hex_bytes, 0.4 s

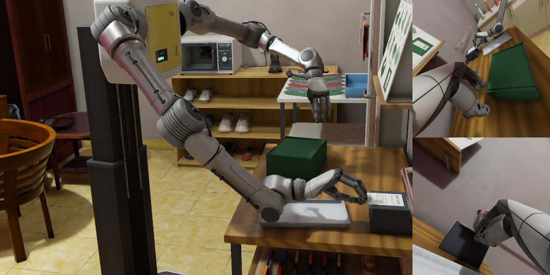R 388 594 1284, 83 50 -23, 48 -87 -14, 2, tips 17 40 135, 25 59 136, 7 59 136, -12 57 132. L 386 519 1839, 6 99 -9, -8 9 99, 45, tips 14 -21 135, 25 -82 135, 6 -82 136, -11 -83 132. Base. Camera 673, -2 30 95, 100 5 0

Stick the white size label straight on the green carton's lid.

8028087EA800800800FF78018717CF7ED7B27DF7FB7DE7F280C7DD7FA800800800800800800900800800800800800800800800800800800800800800800
